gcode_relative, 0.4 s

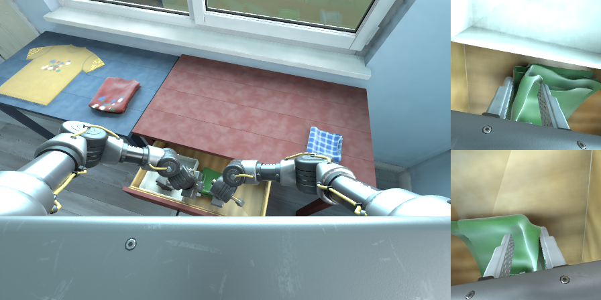R 336 33 682, 16 13 -98, -95 27 -12, 36. L 361 118 682, 7 -20 -98, 95 -27 13, 36. Base. Head 0 61. Camera 115 0 1510, 48 0 -88, 0 -100 0

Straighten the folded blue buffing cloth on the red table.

T1 G91 G1 X-5.0 Y0.6 Z30.0 A0.0 B0.5 C-0.1 S36.2
T2 G91 G1 X-4.0 Y1.0 Z29.8 A0.4 B1.0 C0.0 S36.3
